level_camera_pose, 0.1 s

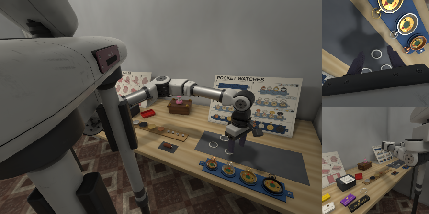R 279 482 500, 0 100 0, -88 0 -48, 58. Base. Camera 548, -5 45 89, 99 11 0
R570621375500600500412500452058 B500500500

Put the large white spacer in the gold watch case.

R570621392500600500412500452058
